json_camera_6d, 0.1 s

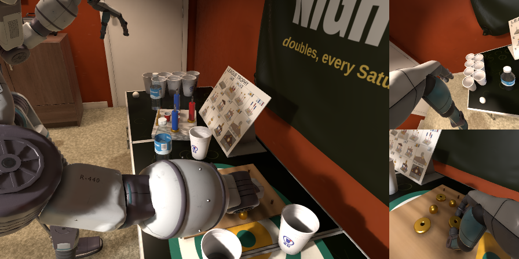R 143 245 798, -21 64 74, 84 -27 47, 20, tips 25 30 133, 25 86 135, 8 54 87. L -429 -511 1286, -3 84 54, -69 37 -62, 119, tips 21 14 152, 30 -130 154, 6 -130 154. Base. Camera 624, 5 -85 -52
{"right": {"position": [0.143, 0.245, 0.798], "rotation": [-0.500, -0.719, 0.483, 0.840, -0.268, 0.472], "gripper": 0.020, "thumb": [0.025, 0.030, 0.133], "index": [0.025, 0.086, 0.135], "middle": [0.008, 0.054, 0.087]}, "left": {"position": [-0.429, -0.511, 1.286], "rotation": [0.721, 0.395, -0.569, -0.692, 0.369, -0.621], "gripper": 0.119, "thumb": [0.021, 0.014, 0.152], "index": [0.030, -0.130, 0.154], "middle": [0.006, -0.130, 0.154]}, "base": [0.000, 0.000, 0.000]}

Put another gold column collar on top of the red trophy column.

{"right": {"position": [0.143, 0.245, 0.798], "rotation": [-0.500, -0.719, 0.483, 0.840, -0.268, 0.472], "gripper": 0.016, "thumb": [0.024, 0.032, 0.132], "index": [0.025, 0.082, 0.134], "middle": [0.008, 0.054, 0.083]}, "left": {"position": [-0.429, -0.511, 1.286], "rotation": [0.720, 0.395, -0.571, -0.693, 0.367, -0.620], "gripper": 0.119, "thumb": [0.021, 0.014, 0.152], "index": [0.030, -0.130, 0.154], "middle": [0.006, -0.130, 0.154]}, "base": [0.000, 0.000, 0.000]}
